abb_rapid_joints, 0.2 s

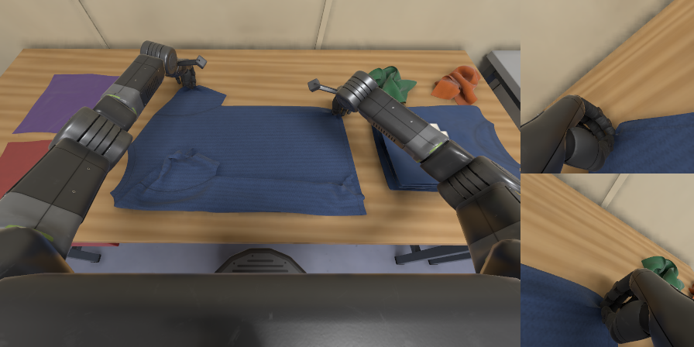R joints 50 35 -56 84 23 -72 63, 593 -246 814, 4 -1 -100, 94 -33 4, 0, tips 16 51 118, 19 60 125, 4 58 123, -12 57 122, -28 59 109. L joints 65 16 -49 34 41 -46 14, 721 248 814, 4 0 -100, -100 0 -4, 0, tips 16 -48 118, 21 -58 124, 4 -56 122, -12 -58 122, -28 -59 109. Torso joints 302. Base. Head 0 60. Camera 74 0 1374, 47 0 -88, 0 -100 0
T_ROB_R: MoveAbsJ [50.2,35.3,-56.5,84.2,22.8,-71.7,62.7], vmax, fine, tool0;
T_ROB_R: g_MoveTo 0.0;
T_ROB_R: Set_thumb [15.6,50.6,117.6];
T_ROB_R: Set_index [19.4,59.6,124.6];
T_ROB_R: Set_middle [4.2,58.2,123.3];
T_ROB_R: Set_ring [-12.3,57.4,122.0];
T_ROB_R: Set_little [-27.7,59.2,109.2];
T_ROB_L: MoveAbsJ [64.6,16.3,-49.3,33.9,40.5,-45.6,14.0], vmax, fine, tool0;
T_ROB_L: g_MoveTo 0.0;
T_ROB_L: Set_thumb [16.2,-47.9,118.5];
T_ROB_L: Set_index [21.3,-58.5,123.9];
T_ROB_L: Set_middle [4.0,-56.3,122.4];
T_ROB_L: Set_ring [-12.2,-57.6,121.9];
T_ROB_L: Set_little [-27.5,-59.4,109.2];
Set_torso [302.4];
Set_base [0.0,0.0,0.0];
Set_head [0.1,60.2];

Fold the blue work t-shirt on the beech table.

T_ROB_R: MoveAbsJ [49.9,35.2,-56.6,84.1,22.8,-71.9,62.8], vmax, fine, tool0;
T_ROB_R: Set_thumb [18.5,66.5,109.4];
T_ROB_R: Set_index [19.9,40.0,117.0];
T_ROB_R: Set_middle [4.2,51.3,121.1];
T_ROB_R: Set_ring [-12.2,55.9,121.9];
T_ROB_R: Set_little [-27.6,57.6,109.2];
T_ROB_L: MoveAbsJ [64.0,16.5,-49.4,34.5,40.3,-46.0,14.3], vmax, fine, tool0;
T_ROB_L: Set_thumb [19.2,-68.0,108.0];
T_ROB_L: Set_index [19.7,-40.0,116.9];
T_ROB_L: Set_middle [4.1,-51.3,121.0];
T_ROB_L: Set_ring [-12.2,-55.1,121.9];
T_ROB_L: Set_little [-27.5,-57.2,109.2];
Set_base [-0.3,0.1,0.0];
